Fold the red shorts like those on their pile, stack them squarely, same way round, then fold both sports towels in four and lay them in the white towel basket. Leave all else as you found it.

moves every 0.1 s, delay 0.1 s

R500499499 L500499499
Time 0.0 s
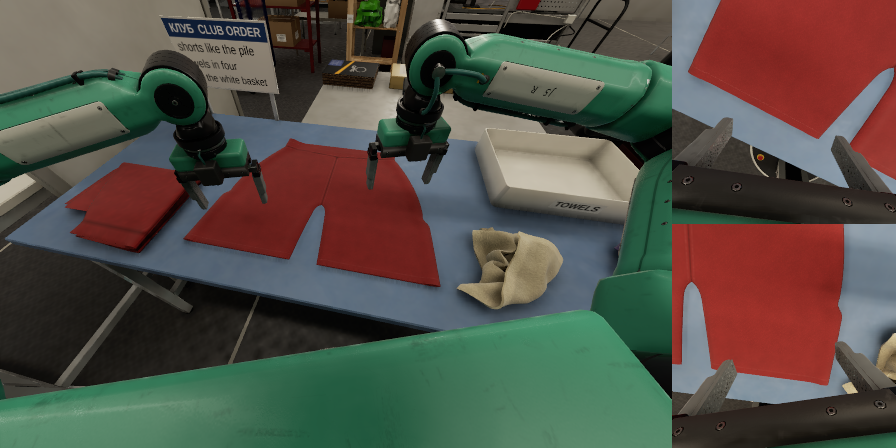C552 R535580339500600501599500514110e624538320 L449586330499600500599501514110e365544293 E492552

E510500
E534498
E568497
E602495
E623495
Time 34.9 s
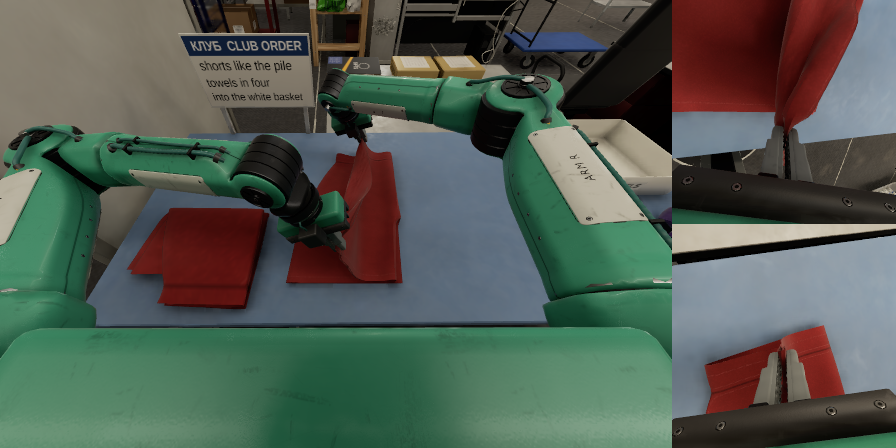C555 R525612412543584534590460484007e572548335 L503600304543590500590457501004e390561322 E500555

R491507498501502495500 L488515498500500494500
R491508498500502494500 L486518498500500493500
R490509499500503493500 L485520499500500492500
R489510499500503492500 L484521499500500492500
R489510498500503492500 L484521499501500492500
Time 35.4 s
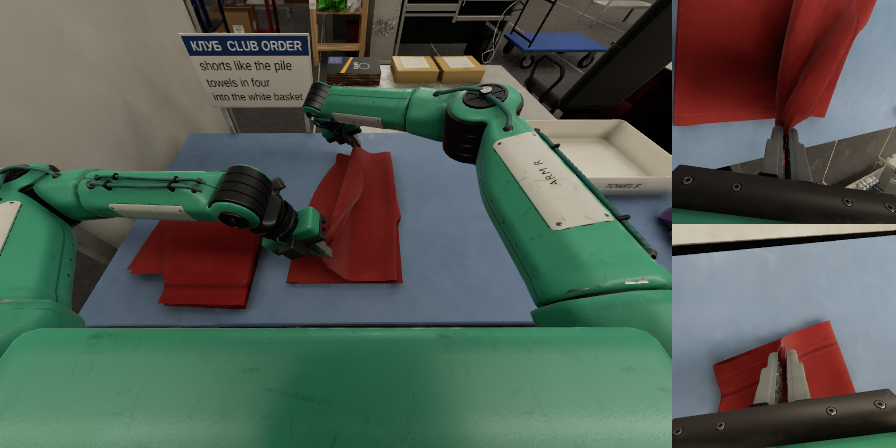C555 R520617412553578532584451480007e560552335 L496609304554584500584446500004e376571311 E500555

R491510498500503492500 L485522499501500492500
R492509499501503493500 L486521499500500493500
R493510499501502494500 L487520499500500493500
R494509499500502495500 L490517499500500494500
R495507499500502495500 L491515499500500495500
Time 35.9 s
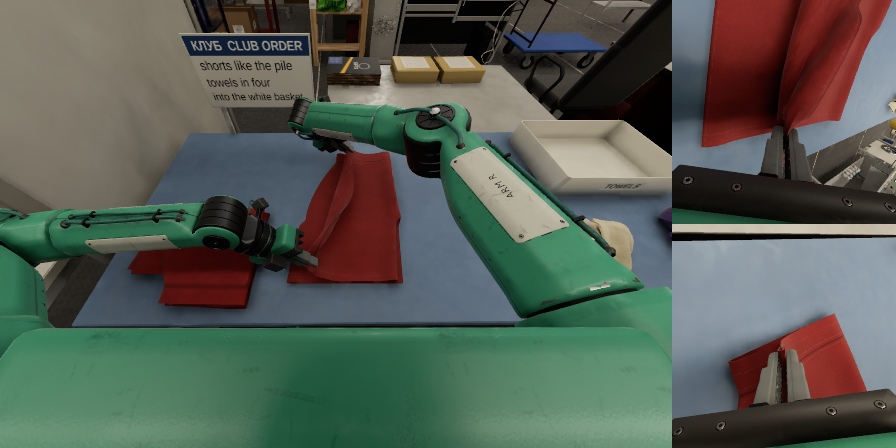C555 R515623412565571529576440476007e545558333 L489620304565576500576435500004e362579294 E500555

R496505499500502496500 L493512499500500496500
R498504499501501497500 L495510499500500496500
R499503498501501497500 L496508499500500497500
R499502498 L498506499500500497500
R499500499500500499500 L499503499
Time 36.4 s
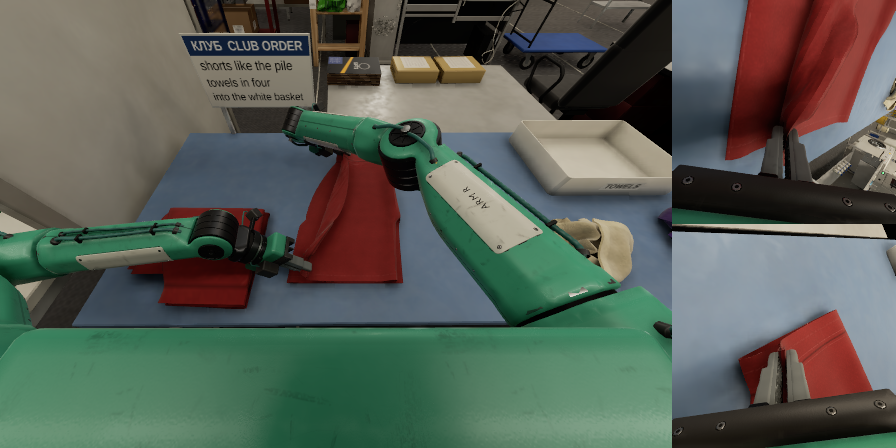C555 R513626412570566527571435473007e535563331 L485626304570571500571430500004e356581284 E500555

Le499496500
R502499498
hold
hold
hold
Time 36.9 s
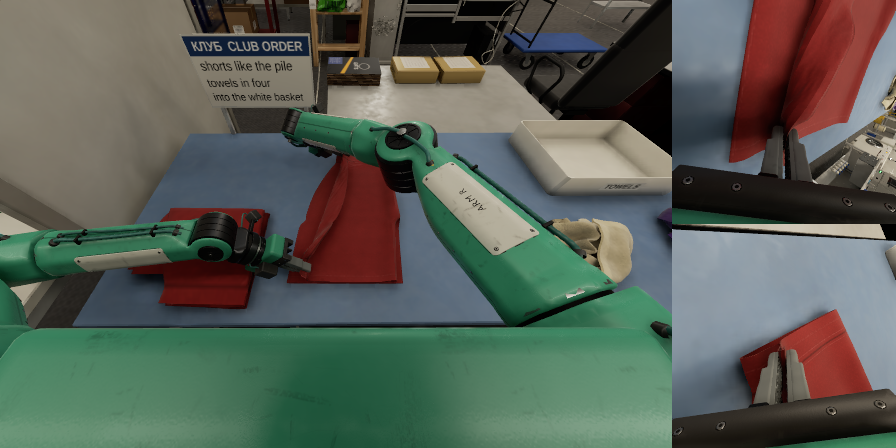C555 R513626412571566527571435473007e534564330 L485627304571570500570429500004e356580283 E500555

hold
R502499499 L502499498
hold
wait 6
R506497498500501500507 L507497499500500500510
R511495497500500500521 L511495499500500500524
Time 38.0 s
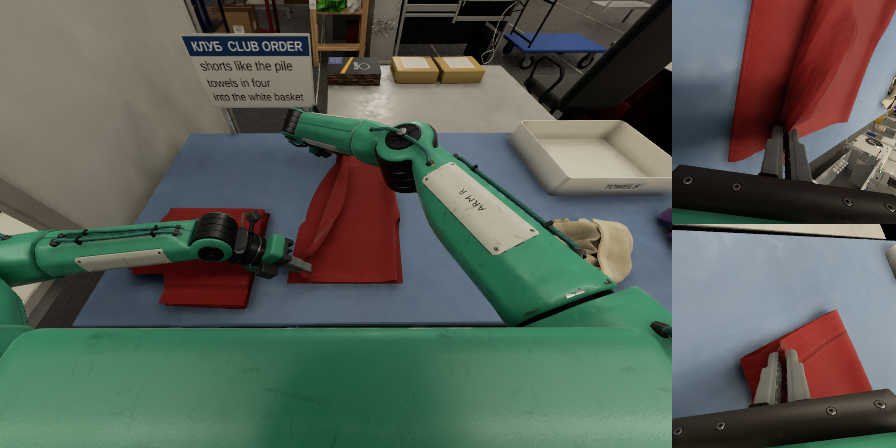C555 R513626412571566527571435473007e534564330 L486627304571570500570429500005e356580284 E500555

R512494496500500500500 L512494499
R510494496500500500513 L510494499500500500513
R507494495 L507494499
R506494496500500500514 L505494499500500500514
R504494496 L504494499
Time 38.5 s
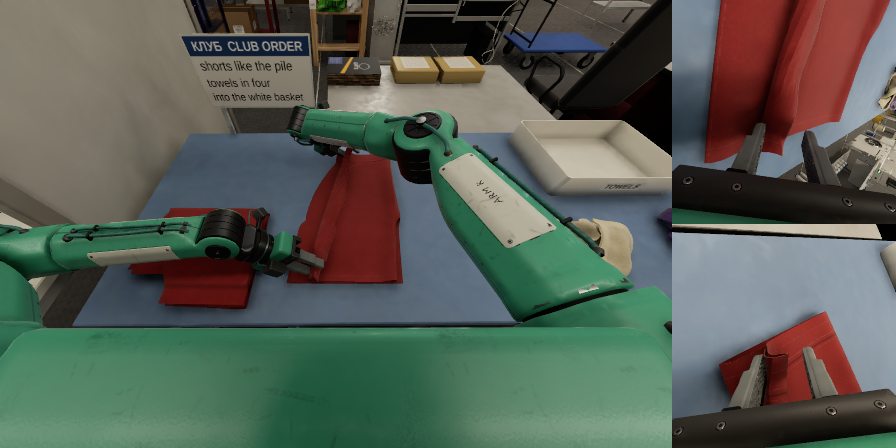C555 R518624411571565527571435473051e541561332 L490624304571570500570429501051e359582288 E500555

R503494497500500500511 L503494499500500500511
R502494497 L502494499
R501494498 L500494499
R498494497 L497494499
R495494496 L494495499
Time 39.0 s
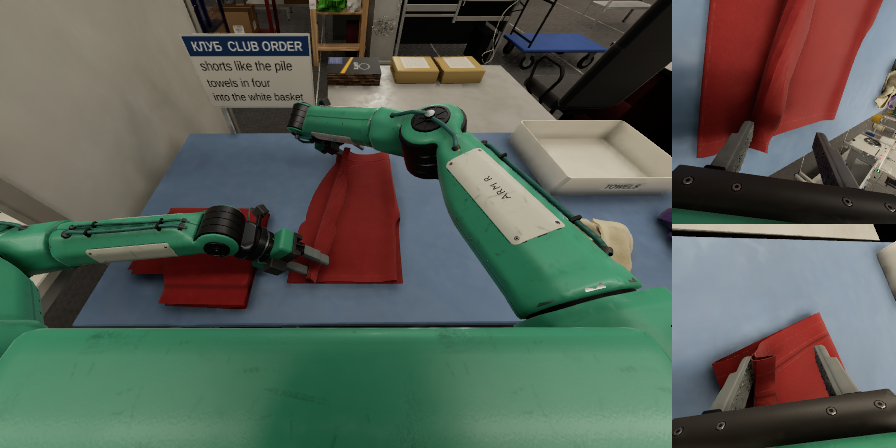C555 R518621410571565527571435473066e544559333 L490622304571570500570429501066e360581289 E500555

R491494495 L490495498
R489494495 L486495499
R488493495 L485495499
R487492494 L485495499
R487491493 L485493499
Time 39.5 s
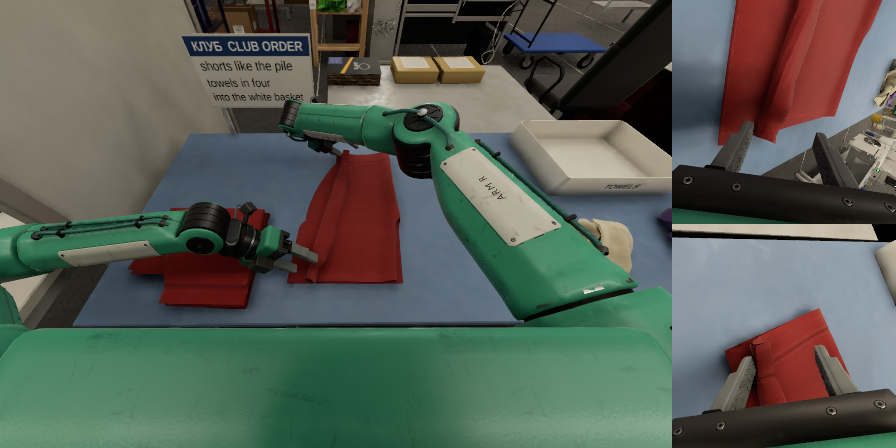C555 R513618408571565527571434473066e540558332 L484619304571570500570429501066e355577283 E500555

R487489493 L484490498
R487487492 L483488498501501501500
R486486491 L482487498
R489486492 L484486499500500500500
R492486493500500501500 L488486500500500500500
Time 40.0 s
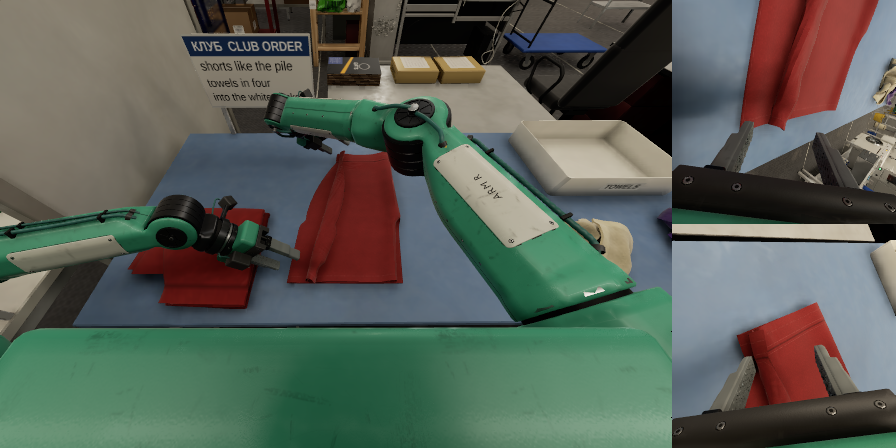C555 R505613405571565527571435473066e535555331 L474614304571571500571429500066e348571274 E500555

R495487495499498505500 L492487501500500504500
R498489496499497509500 L495488502500500509500
R500490497499496512500 L496489503500500511500
R500490496499495513500 L496489503500500512500
R499489496499495514500 L495489503500500513500e508488522
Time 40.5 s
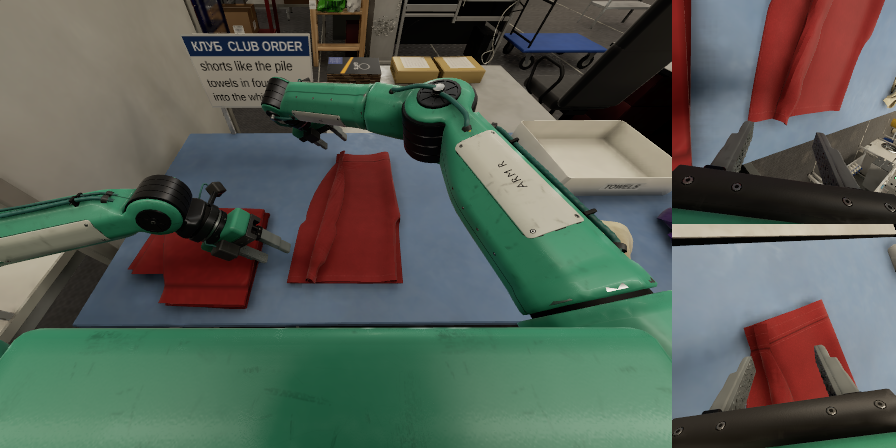C555 R503607403560575529580444478066e542549333 L470608305562578500578438500066e348566273 E500555

R498490495499495514500 L496489503500500513500e510489524
R498490495499495514500 L496489503500500513500e511490524
R499490495499494514500 L497489503500500512500
R499490495499494514500 L497489503500500513500
R500489495499495513500 L497489502500500512500
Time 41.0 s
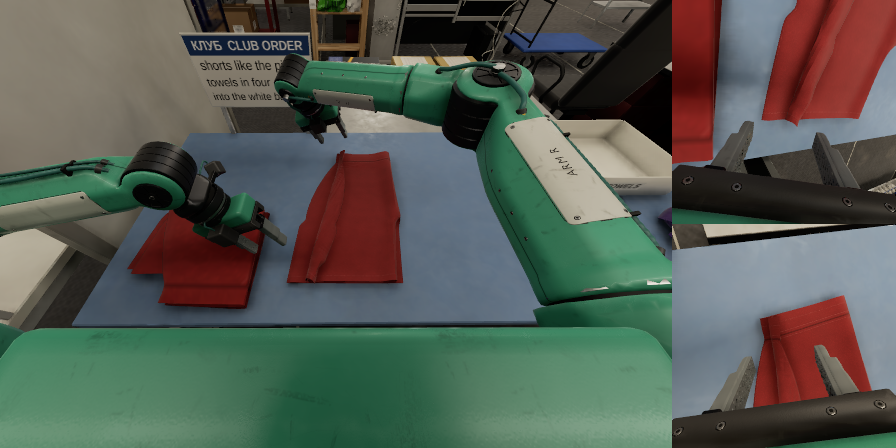C555 R501602401536587533593466487066e558544335 L467602307543590500590457500066e353560285 E500555

R500493496499497509500 L498492501500500508500
hold
hold
hold
hold
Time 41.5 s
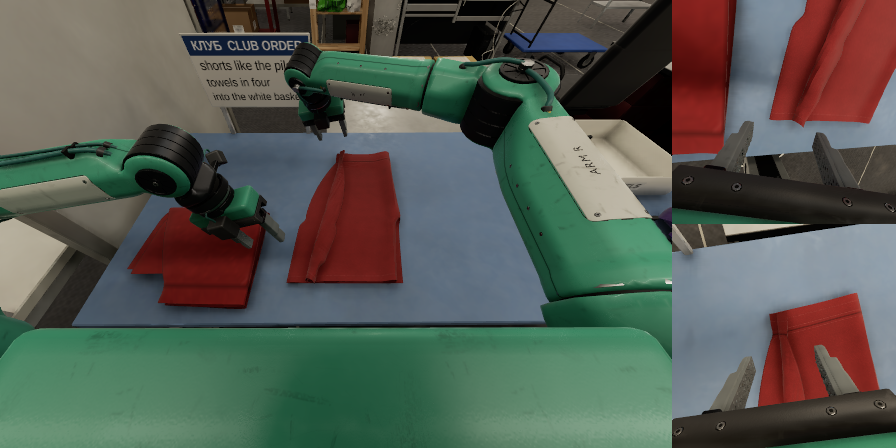C555 R501600400526591533597476491066e566543335 L466599308534594500594466500066e356557291 E500555

hold
R502499499 L502500499
R502499499 L502500499
hold
hold
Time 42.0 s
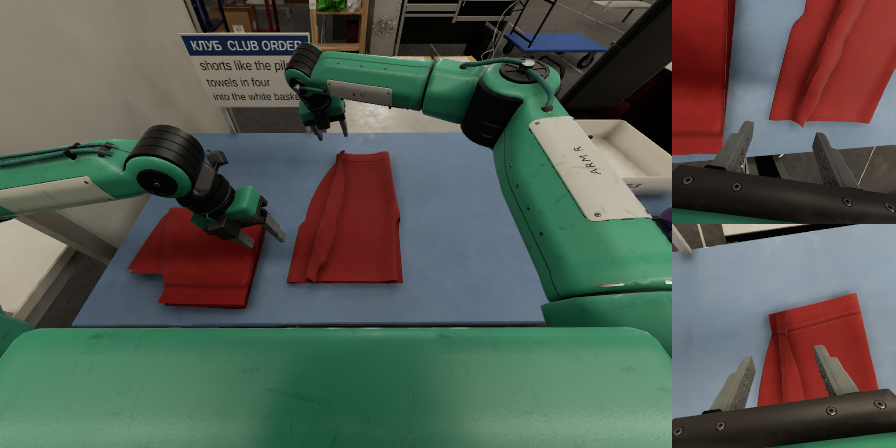C555 R501600400526591533597476491066e566543335 L466600308534594500594466500066e357557291 E500555

hold
R502502493498500502496 L507502501500500503497
R502504487497499504493 L514505503500500505493
R504507483496498506500 L520507506500500508500
R504508481495498507497 L521508506500500509497
R504511477494498509500 L523511506500500511500
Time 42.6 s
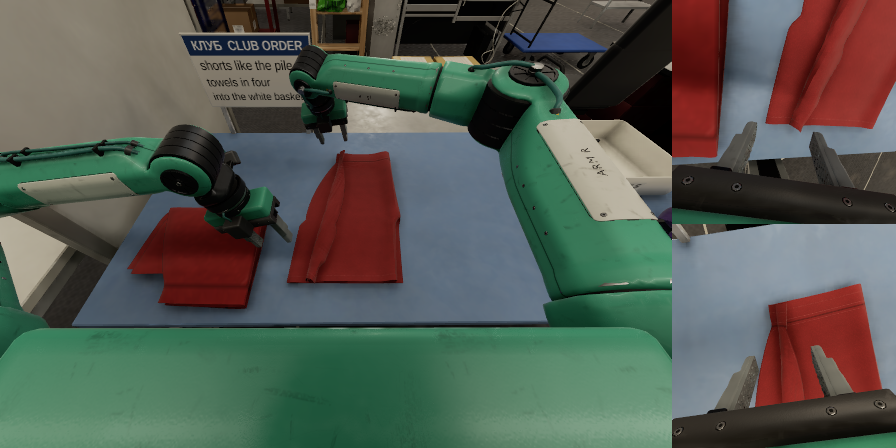C555 R502602396521593530598480493059e571545335 L471602310528596500596472500059e364557301 E500555

R504514473493498510496 L526514507500499512497
R505516471493497511500 L529517509500499514500
R507519469492497512497 L530519509500500516496e559495540
R508522467491497513500 L531522509500500516500
R509525466490498512497 L530524508500500514497
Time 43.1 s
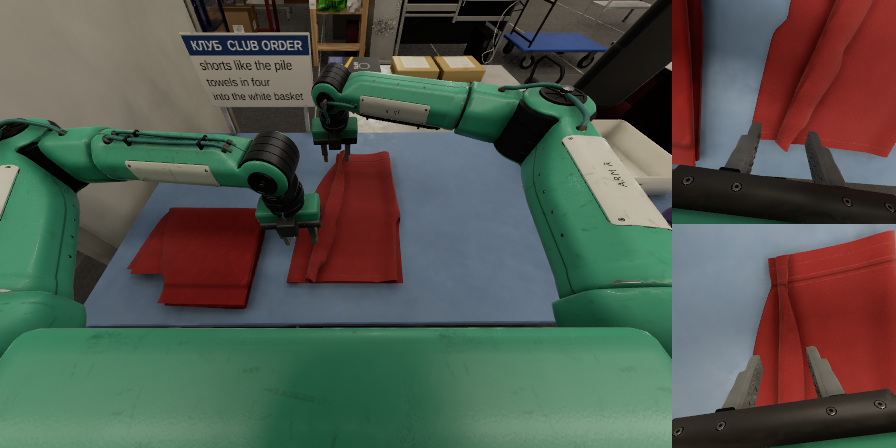C555 R504609383502598519600498499049e586552333 L484609314504600500600496500049e389555322 E500555

R509525466489499511500 L528526507500500512500
R509527469490499510500 L525527505500500510500
R506523480492499508500 L516523503500500508500
R502519489495500506500 L507519501500500505500
R499513495497500503500 L500513500501500503500
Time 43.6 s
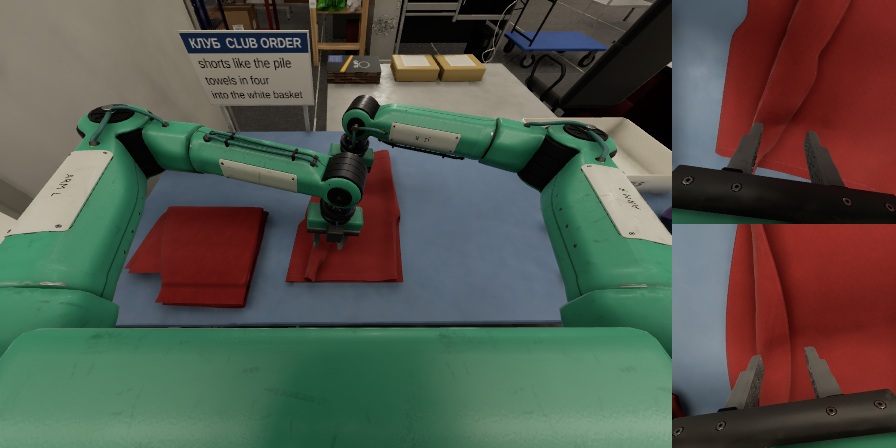C555 R507621368484599504599516501046e600564328 L497621317484599499599516500046e415558332 E500555

R498510497499500502500 L498509499
R498506499 L498507499
R499505500 L499505499500500500500
L499502499
R499500499500500500497 L499500499500500500497
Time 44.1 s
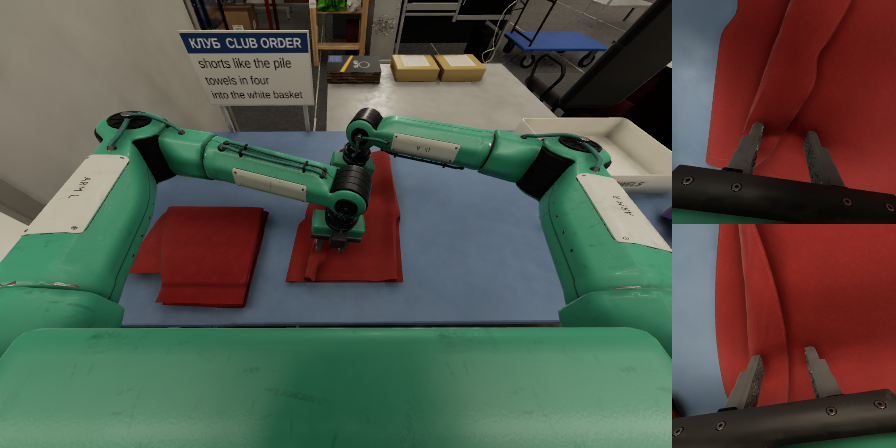C555 R507627367479598500598521500046e602568327 L497627318480598500598520500046e417561333 E500555

R500499499500500500508 L500499499500500500508
L500499499
hold
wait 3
R499499499
R498499499 L498499499
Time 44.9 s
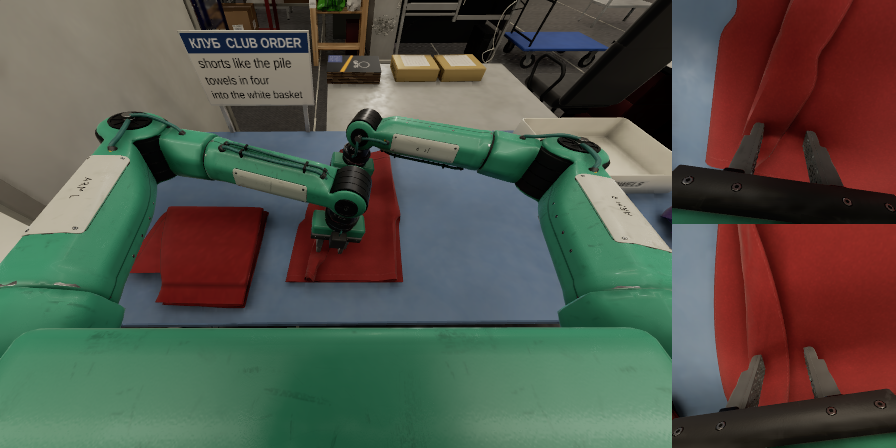C555 R507627367479598500598521500044e602568327 L497627318479598500598521500044e417561333 E500555

R497499499
hold
hold
hold
R496499499 L495500499
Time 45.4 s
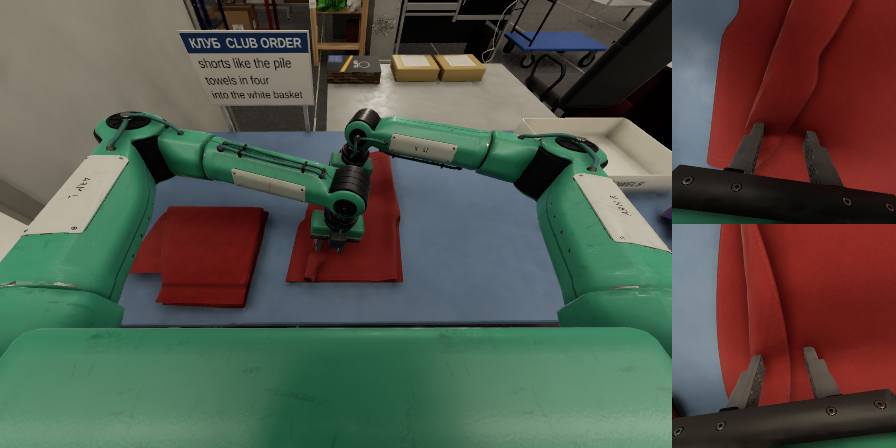C555 R506627367479598500598521500044e601568327 L497627318479598500598521500044e417561332 E500555

R491499499 L491500499
R488499499 L488500499
R487499499 L488499499
R486499498 L486499499
R484499498 L485499499
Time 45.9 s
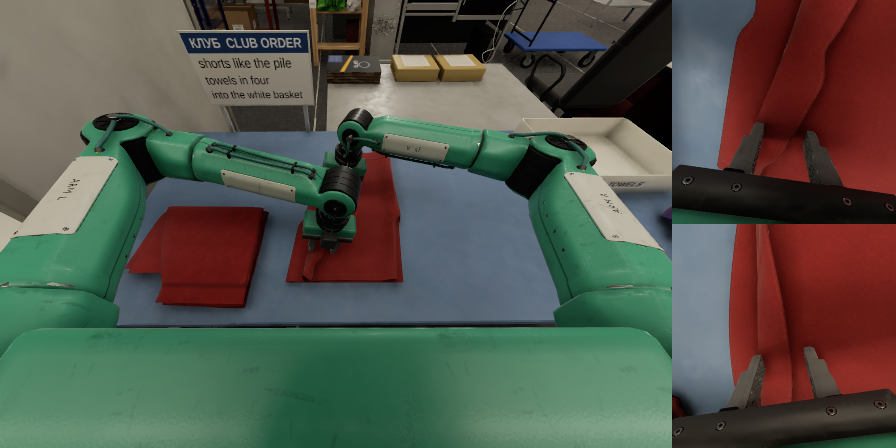C555 R501627367479598500598521500044e597569328 L492627318480598500598520500044e412561331 E500555

R482499499 L483500499
R481500499 L482500499
R480500499 L480500499
R479499499 L480499499
R478498499 L480499499
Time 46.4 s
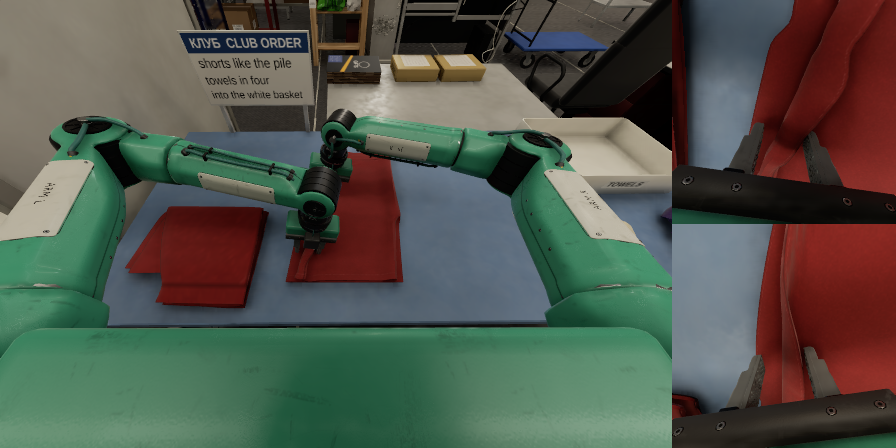C555 R493628366479598500598521500044e589569331 L484628318480598500598520500044e403560328 E500555

R479499499 L480499499
R481499499 L481500499
R482499499 L483500499e484495492
R484499499 L485499499e487494493
R485499498 L486499499e486497492
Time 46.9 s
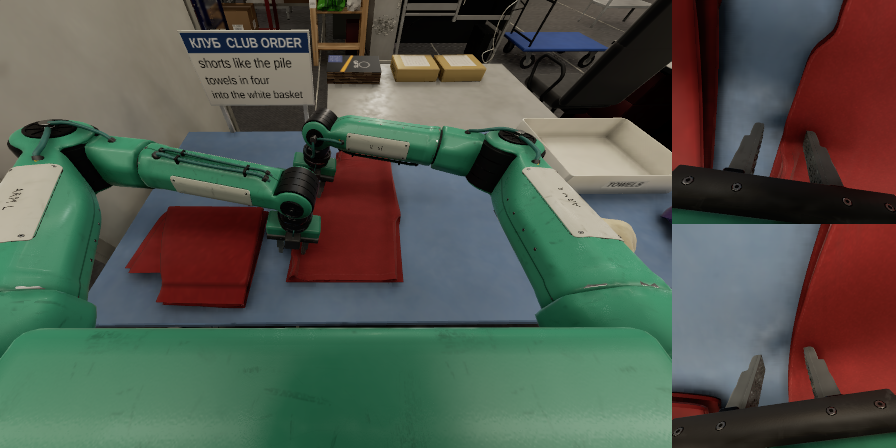C555 R481627366479598500598521500044e580569333 L473628318480598500598520500044e393559324 E500555

R488499499 L487499499500500501500e487500493
R489498499 L489499499
R492500499 L491500499
R493496500 L493496500
R494496499 L494495499
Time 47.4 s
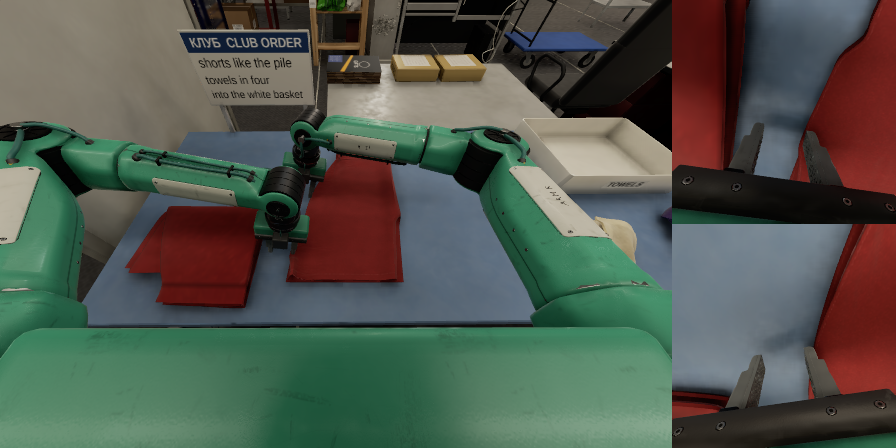C555 R475627367479598500598521500044e574569334 L467627318479598500598521500044e387558320 E500555

R496494499 L496494499
R497494499 L497495499
R498495499 L498495499
R499496499
hold
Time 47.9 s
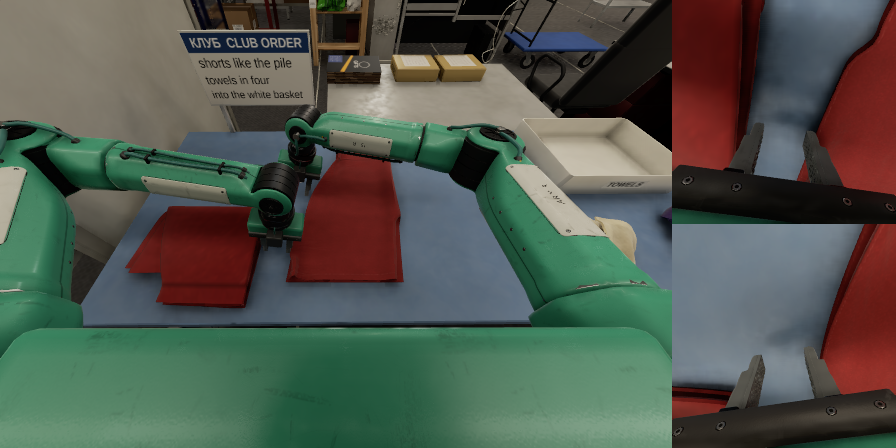C555 R473625367479598500598521500044e571568334 L464625318479598500598521500044e384557319 E500555

hold
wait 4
R502499499
L501499499
hold
hold
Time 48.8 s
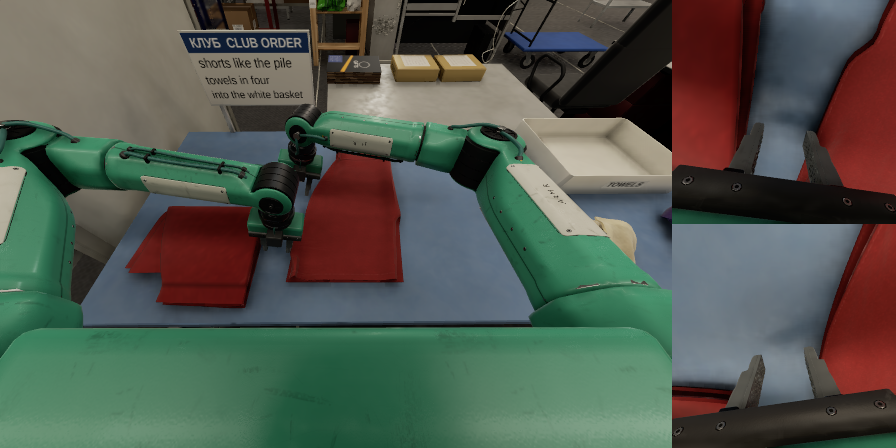C555 R473625367479598500598521500044e571568334 L464625318479598500598521500044e384557319 E500555

R505495501500501500500 L501495502500502499500
R511491504500503499503 L502490505500504498503
R514488505500504498500 L502487506500504498500
R515487505500505498500 L503487507501504498500
R515487506500505498500 L502487508500505498500
R516486507500505498500 L503487509500505498500
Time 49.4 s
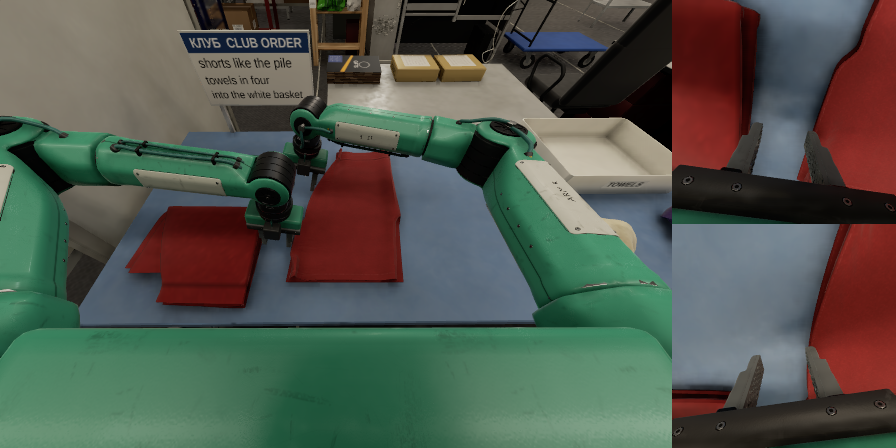C555 R478621369481598501598519495047e575565334 L465621320482598501598518495047e383554318 E500555

R517486508500505497500 L503486510500506497500
R519486508500506497500 L504485511500506497500
R521486509500507497500 L504485513500507497500
R522486510499507497503 L505486515500507497503
R524489512499508496500 L505489516500508497500
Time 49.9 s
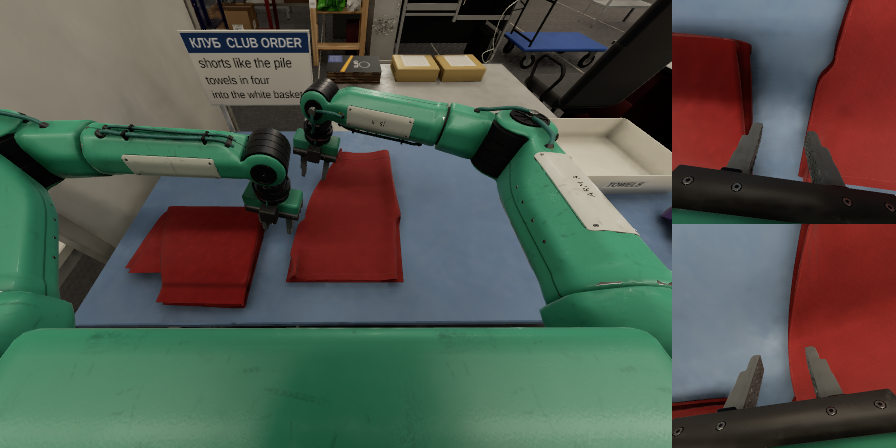C555 R488614373486599502598514484047e579560334 L467614326487599502598513484047e381551317 E500555

R525491513499509496500 L506491519500509496500
R526493514498511498500 L507493522501512496500e502498501
R527495515497513500500 L508495526502514496500e503499502
R529497516496515501500 L510496530503515497500e505501504
R530497518495516501500 L512497533503516496503e507501505
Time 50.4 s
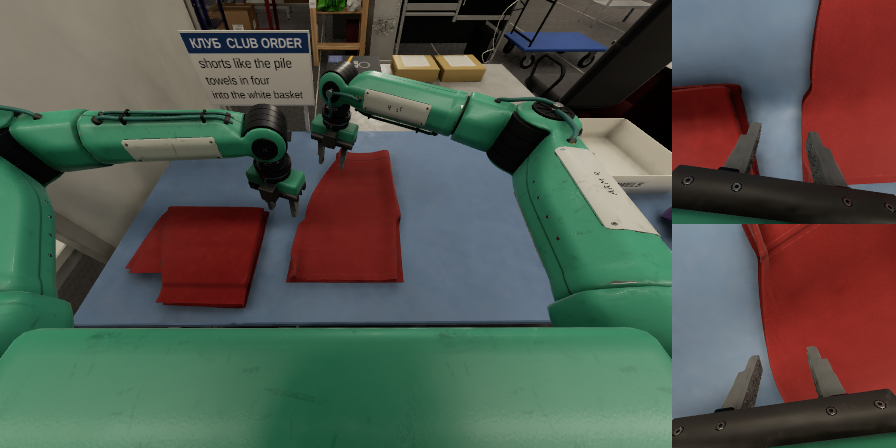C555 R501610381491600501594509466050e585557333 L470610338494600504594507465050e381550317 E500555

R531496520495516500500 L513496537503517496500
R530496520495516500503 L514496539503517496500
R530497520495517501500 L516496541503517496500
R529498520496517501500 L517497542503517496500
R527498519496517500500 L518498541503518496500
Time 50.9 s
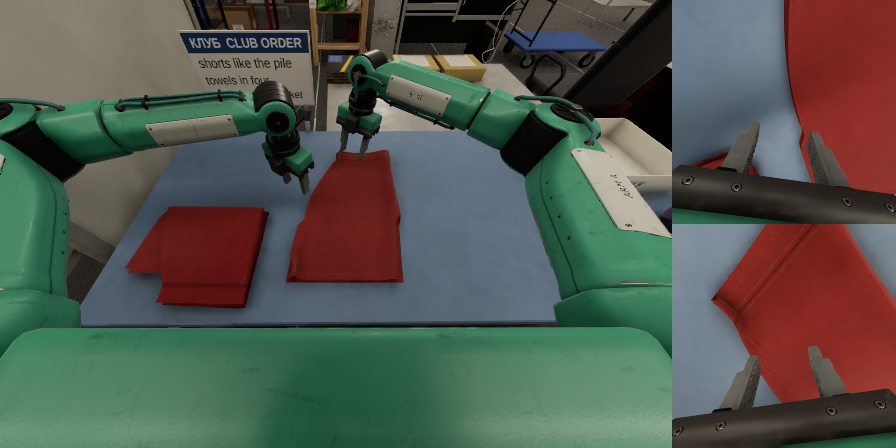C555 R516609391489599494579506439053e591557331 L477608358504600509579502439053e387551320 E500555

R524497518495517500500 L518498540503518495500e520506511
R521498516495517501500 L519498538503517495500e521505512
R518499515496517502503 L519499535502517495503e523506512
R516501513497516503500 L520501532501516496500e525508511
R514502512497514503500 L520502531501515496500e527508511
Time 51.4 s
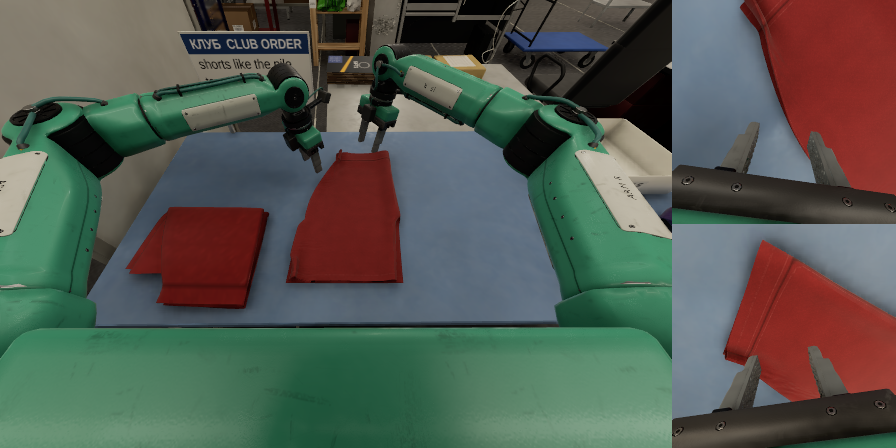C555 R528609401484598490556501417056e592557331 L486608379515598509556499417056e397554326 E500555

R512504511497513503500 L520503529501515496500
R510505510497513503500 L520505527501514497500
R509506509498513503500 L519507524500513497500
R509507508498512503500 L519508523500512497500
R508507506498510503500 L517507521500511497500
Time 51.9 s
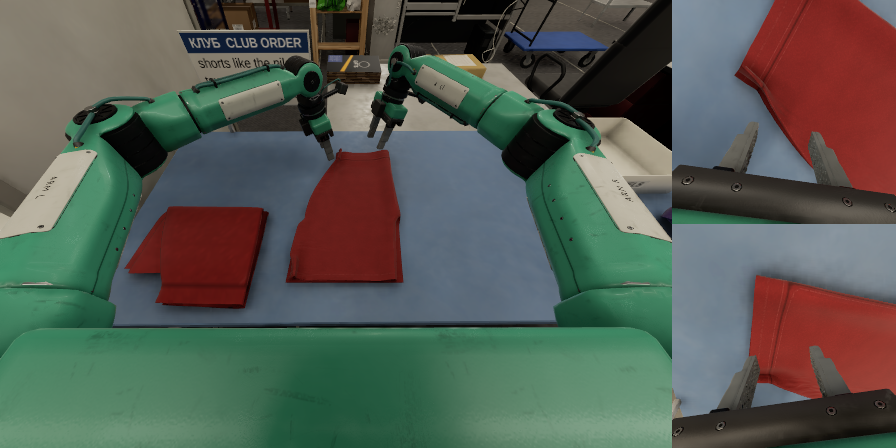C555 R535611407476597490534499406056e592560331 L497611394523597503532496405056e412558331 E500555

R505507505498510502500 L516507519500510497500
R504507505499509502500 L515507517501510497500
R504507504499508502500 L514506516501509498500
R504506504498508502500 L513506514500508498500
R502505503498507502500 L513506513500507498500
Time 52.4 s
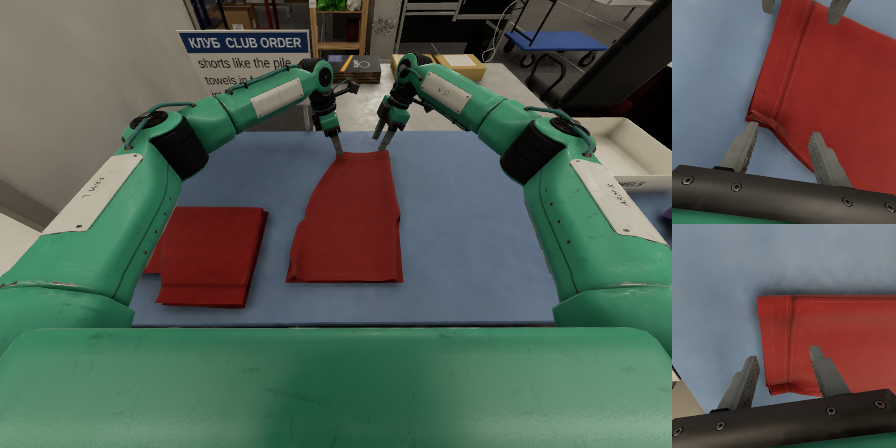C555 R538615410470595491517496402056e593563330 L505615404528596498513494401056e428562334 E500555

R501505503499506502500 L511506511501506498500
R501505502499506501500 L510505510501506499500
R501504501499506501500 L510505510500506499500
R500504501499505501500 L510504508500505499500
R501503500500503501500 L505502504500503499500
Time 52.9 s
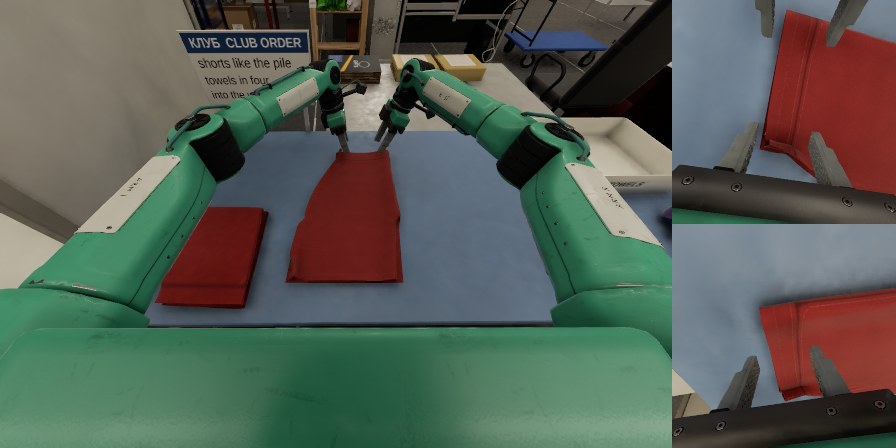C555 R539619412466594492506494400056e593565330 L512618411530595494501493400056e446563334 E500555

L501500500
L498499498501500500500
hold
R499498499
hold
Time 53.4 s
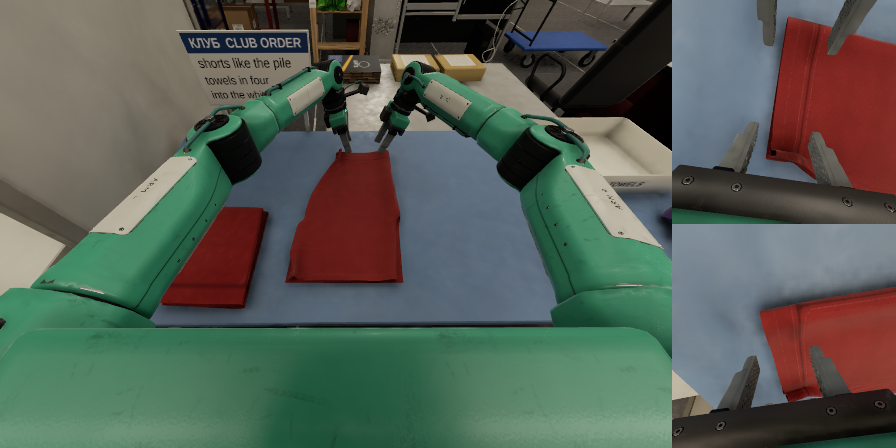C555 R539620413465594493503494400056e593566330 L513619413531595493498494400056e452563334 E500555

hold
L498498497
R498498498 L497498496
L497498496
hold
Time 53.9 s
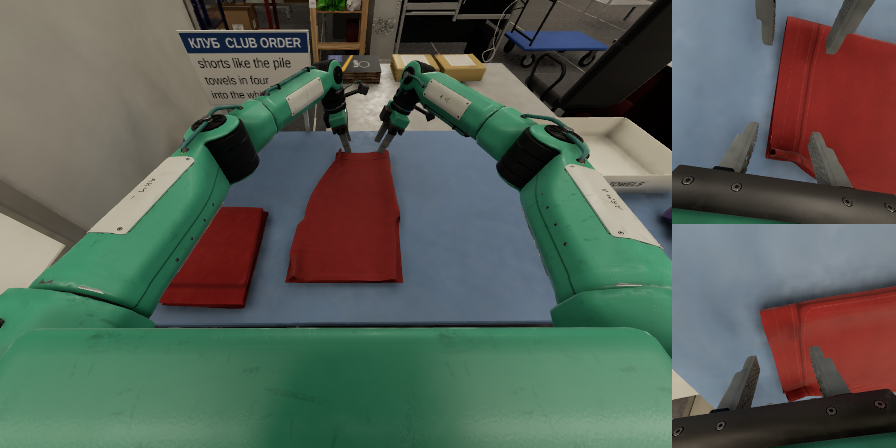C555 R539619413465594493503494400056e593565330 L513619413531595493498494400056e450563334 E500555

hold
R499502498 L500501497
R500504497 L500504497
R500508497 L501508497
R501509497500501500500 L501510496
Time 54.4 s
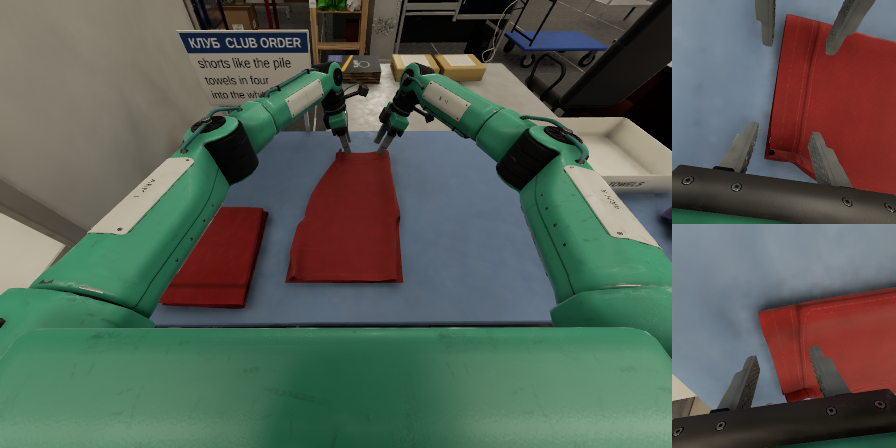C555 R539621412465594493503494400056e593566330 L513620412531595493498494400056e450564334 E500555

R500510497 L502511496
R501510497 L501511496
R500508496500500499500 L501509496
R501506497 L500506497500500500500
R500502498 L500502497
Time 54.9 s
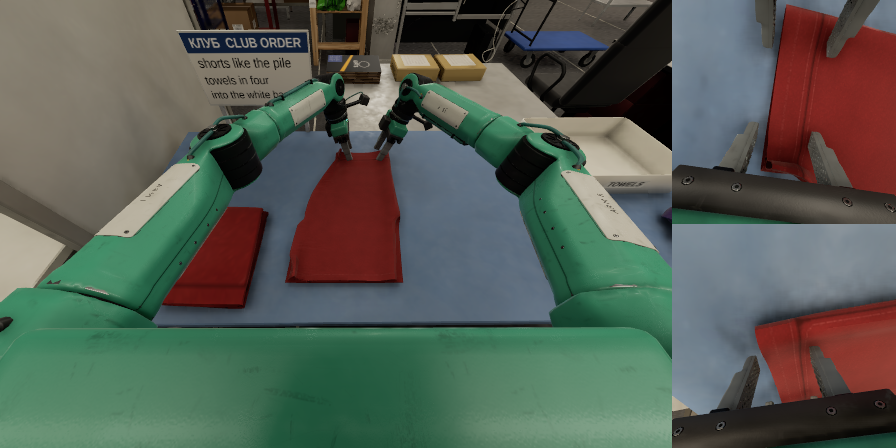C555 R539626411466594493503494400056e594569329 L514626411531595493498494400056e451567333 E500555

hold
hold
hold
R499499499 L499500498
R498501499 L499501498
R498502498 L500502497
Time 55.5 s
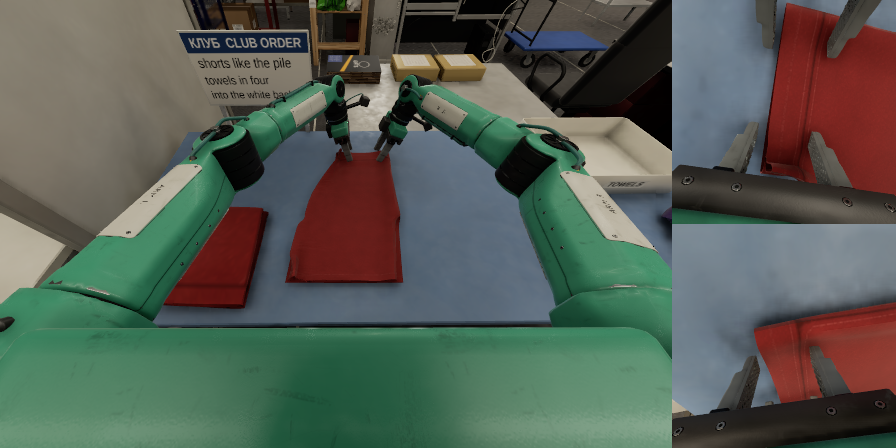C555 R539627411466594493502494400056e594569329 L515627411531595493498494400056e452567333 E500555

R498502498 L500502497
R498502498 L500502497
R498502498 L500502497
R498502498 L500502497
R498502499 L500502497
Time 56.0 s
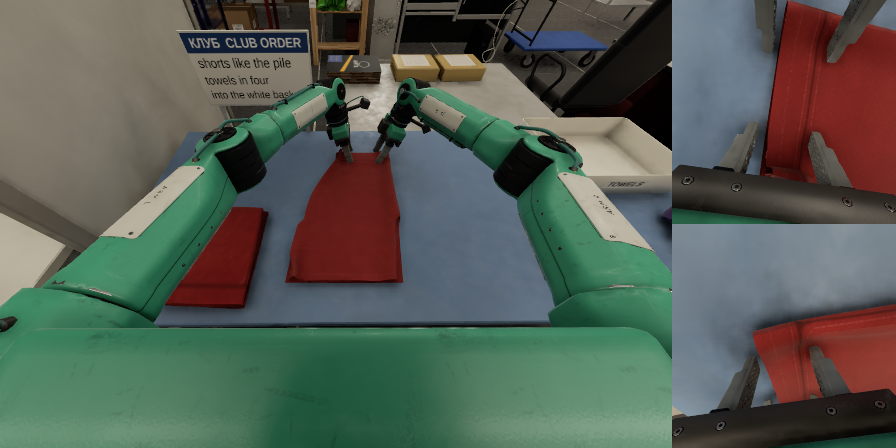C555 R539629411466594493502494400056e594570329 L515629411531595493498494400056e453568333 E500555

R498502499 L500502497
R498502498 L500503497
R498502498
R499502499
R499502499
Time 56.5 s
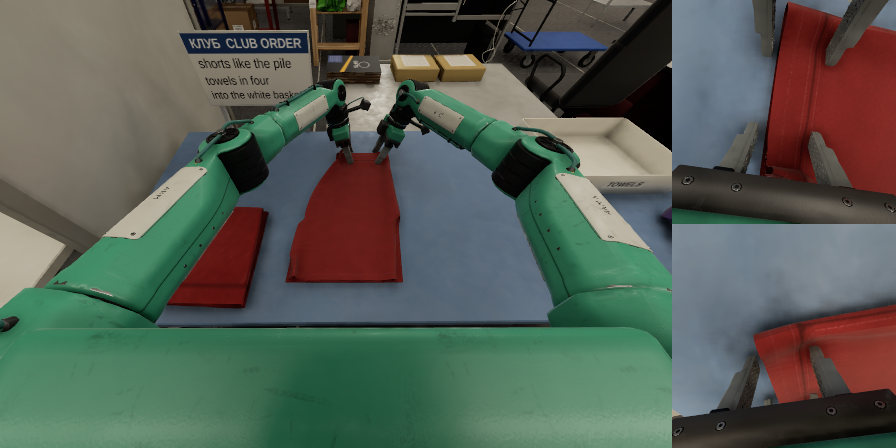C555 R538630411466594493502494400056e593570329 L516629411531595493498493400056e454569333 E500555

hold
R499502499500500500500
hold
hold
R499502498500500500494 L499502497499500500494
R499502497499499500500 L499502496498500500500
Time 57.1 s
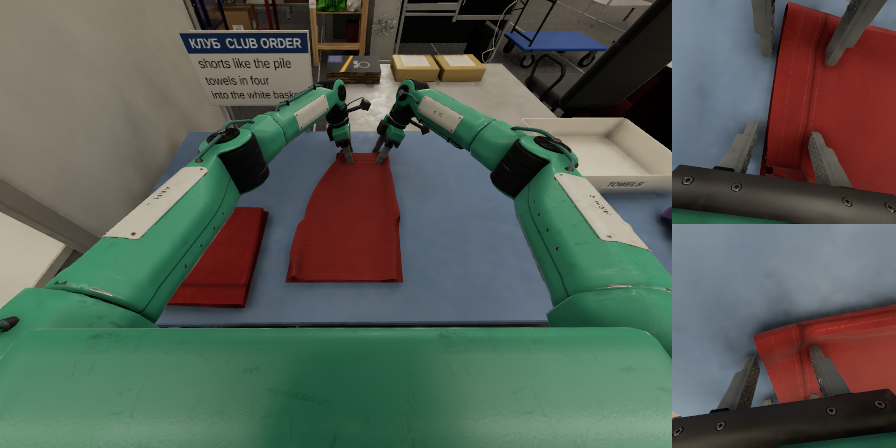C555 R538630411466594493502493400056e592571330 L516629411531595493498493400056e454569333 E500555

R499502497498499500493 L499502496498501500494
R499502496498499500500 L499501496498501500500
R499502496498500500494 L499502495498501500493
R499502495 L499502494
R499502495498499500494 L499502493499500500494
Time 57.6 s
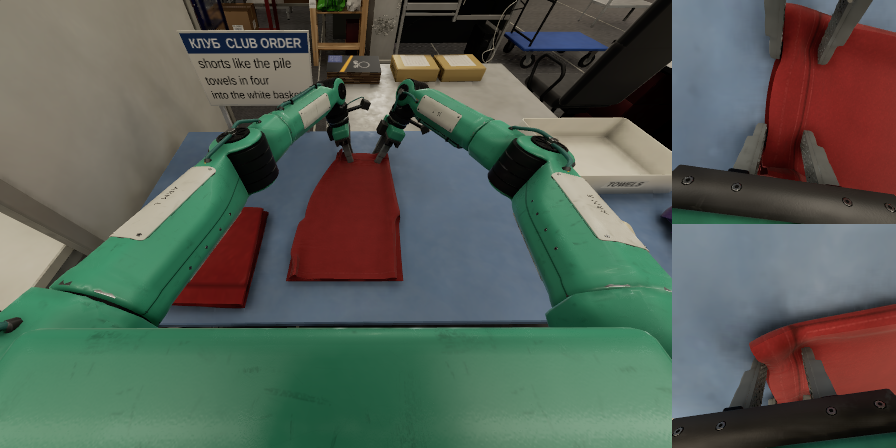C555 R538630410466593489504490401039e591570330 L515629411531595489497489401039e459568332 E500555

R499502495 L499501493498501500500
R500502496498499500494 L499501494497501500494
R500502495497499500500 L499502493497501500500
R500502496497499499500 L499502493
hold
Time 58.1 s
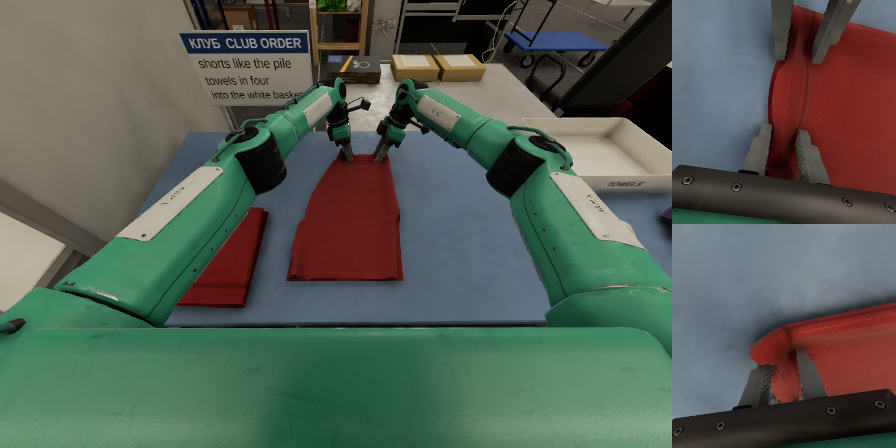C555 R538630409466593485505486401028e590571330 L515629409530594485496486401028e464567331 E500555

R499502497 L498502494499500500500
hold
hold
hold
R499502497499500500493 L498502494499500500493
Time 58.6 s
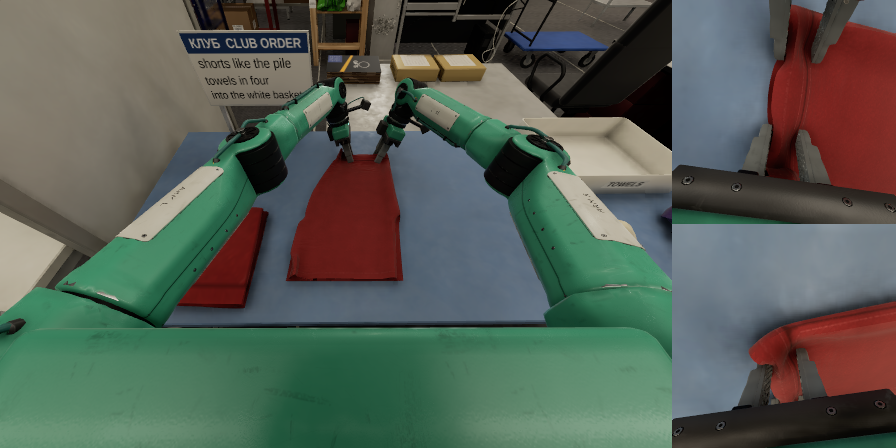C555 R538629409466593484505485401028e589570330 L516629409530594484495485401028e464567331 E500555

R499502496 L498501493
R500502496500500500494 L498501493500500500493
R500502496 L498502494
R499502496500500500492 L498502494500500500493
R500503496 L498501494
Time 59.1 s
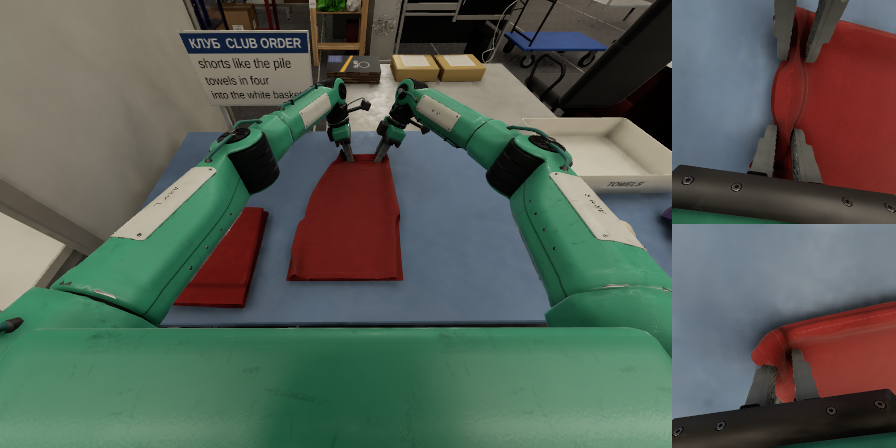C555 R538629408466593484505485401018e591570330 L516629408530594484495485401017e459568332 E500555

R500503496500500500493 L498502494500500500493
R500503495
R501504495499500499495 L499504495499500500494
R501504496 L499503495499500500494
L498503496500500500495
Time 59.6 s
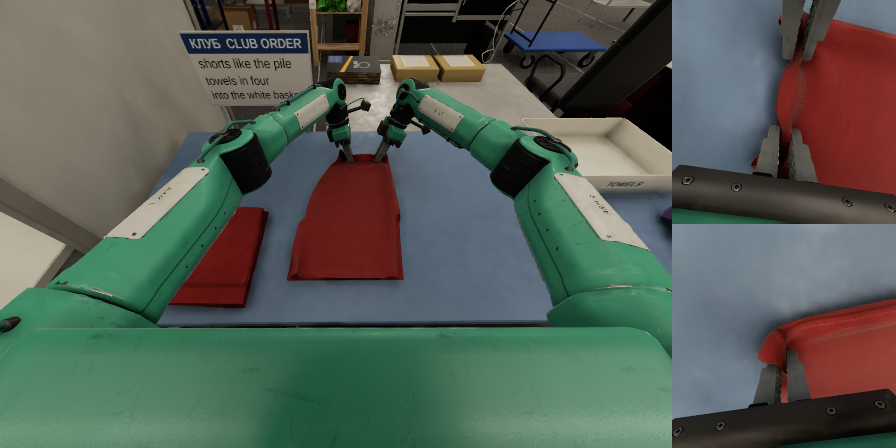C555 R538628407466593484505485401007e592570330 L515628407530594484495484401011e456569333 E500555

R500504498
R500503498
L498502498
hold
R501503498
hold
